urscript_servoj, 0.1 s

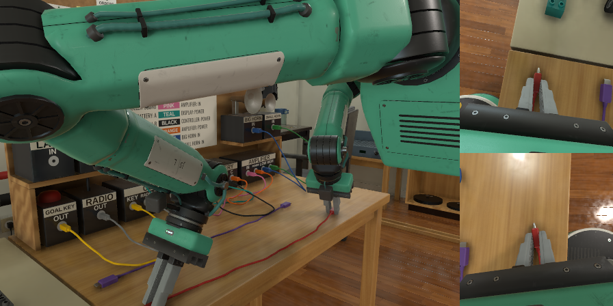R joints 82 24 -125 127 -117 96 8, 353 -185 15, 11 -50 -86, -97 -23 0, 11. L joints 76 65 -118 129 -131 94 -14, 355 407 15, -1 52 -85, 100 2 0, 11. Torso joints 661. Base. Camera -100 724 359, 66 -72 -19, -74 -68 0
servoj([1.4253, 0.4220, -2.1742, 2.2171, -2.0375, 1.6785, 0.1456]) # right
rq_move(230) # right
servoj([1.3288, 1.1403, -2.0669, 2.2573, -2.2907, 1.6448, -0.2459]) # left
rq_move(230) # left
set_torso([0.661])
set_base([0.000, 0.000, 0.0000])

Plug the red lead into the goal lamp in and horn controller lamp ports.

servoj([1.4320, 0.4252, -2.1695, 2.2217, -2.0302, 1.6767, 0.1372]) # right
rq_move(255) # right
servoj([1.3358, 1.1441, -2.0628, 2.2645, -2.2801, 1.6519, -0.2508]) # left
rq_move(255) # left
set_base([0.000, 0.000, 0.0001])
